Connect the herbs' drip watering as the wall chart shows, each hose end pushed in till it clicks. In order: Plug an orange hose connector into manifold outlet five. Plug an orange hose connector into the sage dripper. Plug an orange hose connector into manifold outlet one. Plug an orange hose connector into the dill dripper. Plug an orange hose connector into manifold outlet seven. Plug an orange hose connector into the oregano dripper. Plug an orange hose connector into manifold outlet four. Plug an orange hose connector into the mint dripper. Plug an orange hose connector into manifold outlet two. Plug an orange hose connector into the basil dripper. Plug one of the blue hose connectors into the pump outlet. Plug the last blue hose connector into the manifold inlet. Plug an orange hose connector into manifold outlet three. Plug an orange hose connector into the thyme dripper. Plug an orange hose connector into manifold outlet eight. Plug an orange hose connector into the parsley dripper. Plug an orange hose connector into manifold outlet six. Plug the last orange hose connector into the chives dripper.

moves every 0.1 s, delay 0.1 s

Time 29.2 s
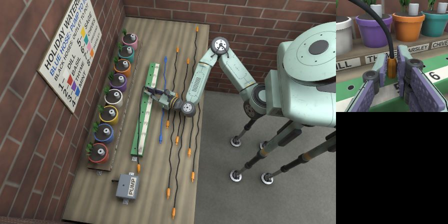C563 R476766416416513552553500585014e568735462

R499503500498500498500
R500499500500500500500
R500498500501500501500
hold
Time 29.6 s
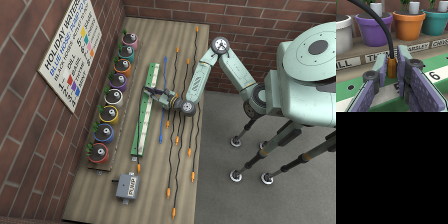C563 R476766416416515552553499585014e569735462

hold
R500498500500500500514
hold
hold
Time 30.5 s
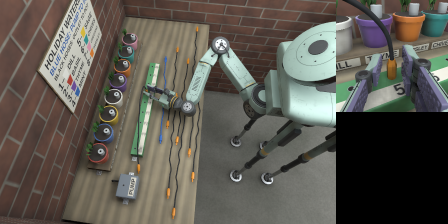C563 R476766416416515552553499585028e569735462

R517495490497501496500
R525492485495503492500
R528491482492505488500e493493493
R527492483490506486500
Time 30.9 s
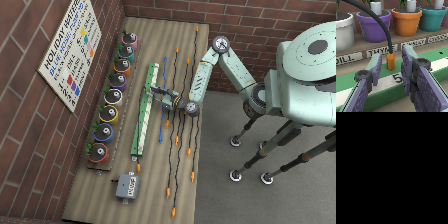C563 R483764413418522553554500584028e568734462

R523494486490507485500e492489490
R517496485490507485500e491484486
R512496482489508486518e490480482
R507497478488508486500e484487479
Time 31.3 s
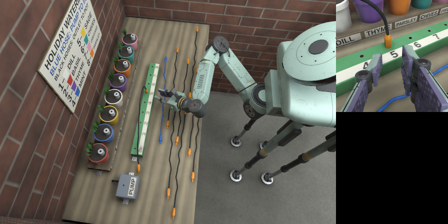C563 R493761406430546555561500579028e565729458

R503497474488508486500e481488476
R498498470488508487500e480486472
R494498467488508488500e477492470
R491499464488509489500e473500468
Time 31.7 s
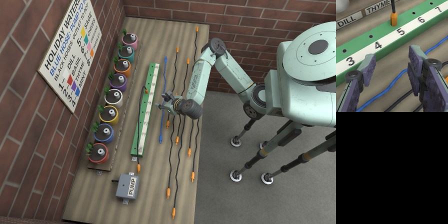C563 R494760393450570551572500570046e555723444

R488501462487509489500e474501466
R486501460487509490500e480493464
R485500458487509491500e481494462
R484499456487510491500
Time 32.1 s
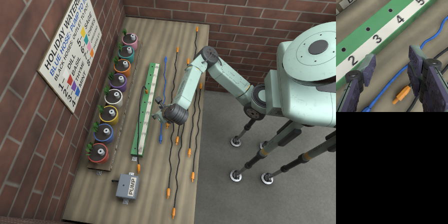C563 R488760376469585543581500559046e545721429

R483500455486510492500
R483500455486510493500
R482500455486511494500
R482500454486511494500
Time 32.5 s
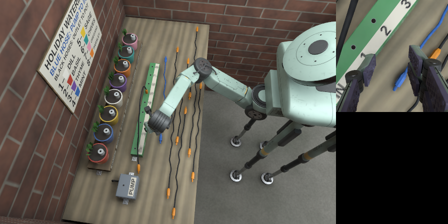C563 R481759357486595528589499546046e537725411

R482501454486512495500
R482501455487512496500
R482501456487513497500
R483503458487513498500
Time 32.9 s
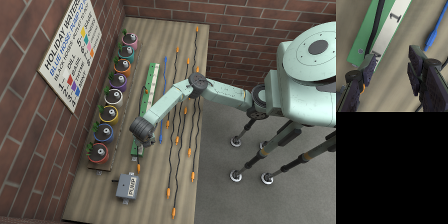C563 R474759337499600510596499529046e532729392

R484504462487513499500
R486507468488513500500
R489509475489513500500
R493510485491510500500
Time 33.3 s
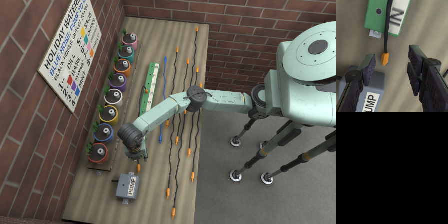C563 R468761323502600494599499512046e532731382

R497508495494507501500
R499505500
hold
R499500500500500500500
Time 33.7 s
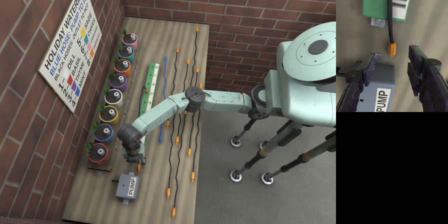C563 R467764319500599485600500501046e531734385

hold
hold
R500502501503498500482
R500505501506496500500
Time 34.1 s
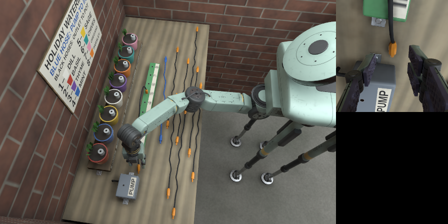C563 R466764319500599484600500501046e531734385

R500508501510494501500
R500510501513492501500
R500511502514491502500
R500512502514491502500
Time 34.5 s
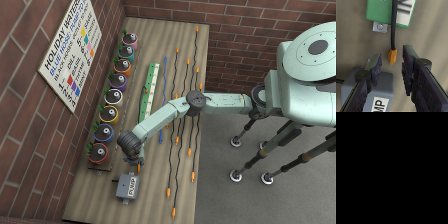C563 R466768320500600498600500510028e532734377

R500516502511494502500
R500519500508496501500
R500516500
R500510500
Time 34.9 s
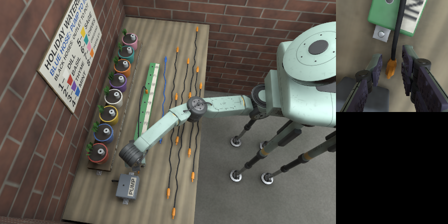C563 R466775320497599515598500520028e532736372

hold
hold
hold
R501500500500500500472
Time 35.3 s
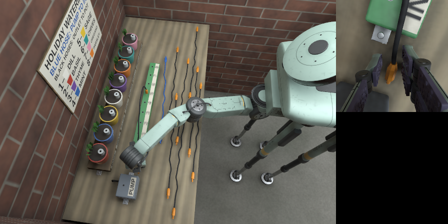C563 R466777321497599515598500520028e532737372

hold
R500500500
hold
hold
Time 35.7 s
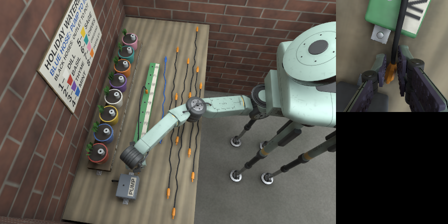C563 R467777321497599515598500520014e532737373

hold
hold
hold
hold
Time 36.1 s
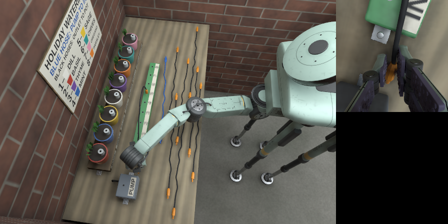C563 R466777321497599515598500520013e532737373

hold
R500493500501496501500
R500485500502493501500
R500475501502489501500
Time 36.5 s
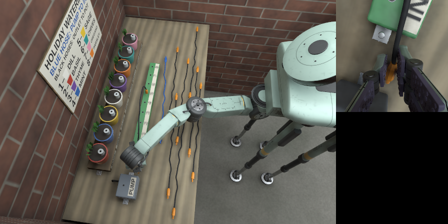C563 R466775321496599515597500524013e532736373

R500469502503485501500
R501466505505484502500
R502466509506483503500
R503467513506483503500
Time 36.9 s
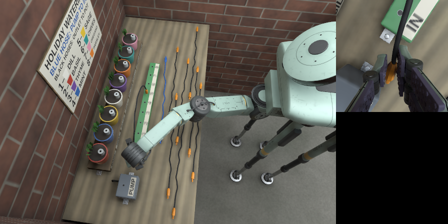C563 R467760323489597520588500547013e535728371

R503470517506484503500
R504472521507484504500
R506474525507484506500
R507476530507485507500e504484543
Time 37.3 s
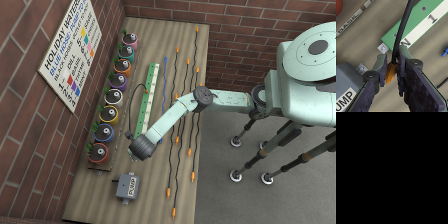C563 R469748331476594526574500567013e537720382

R507479534507486507500
R507482536508486508500
R508483539508487509500
R506485539508488510500e515490549
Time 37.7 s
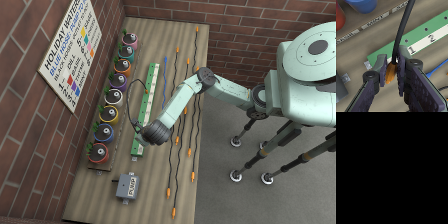C563 R472740344461587529560500580013e540715397

R502487538508489511500e511501546
R497489535508489512500e508508542
R492490533507490513500e506513538
R486491529507491514500e506512533
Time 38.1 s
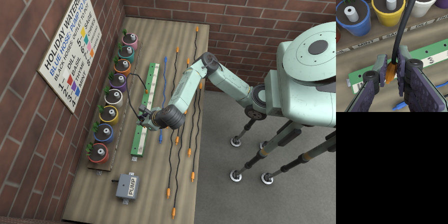C563 R471734362439574530544500590013e546715422

R479494525507492514500e504515528
R471497520507493515500e500520523
R464500516506494516500e497521517
R458503513506494517500e493528513
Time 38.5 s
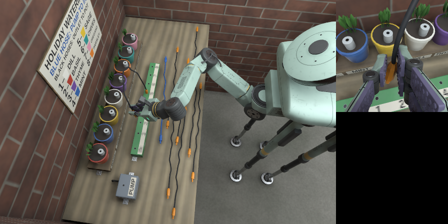C563 R462732370424558529535500594013e546721430

R456505513505495517500e493528511
R455509513505496516500e495523509
R457509512504497514500
R468509508502498509500
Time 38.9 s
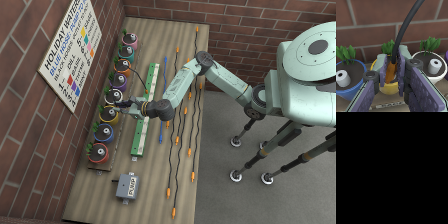C563 R443735376411537527529499596013e544731434

R480508505501498505500e500502501
R491505502e502497501
R497501501500500501500
hold
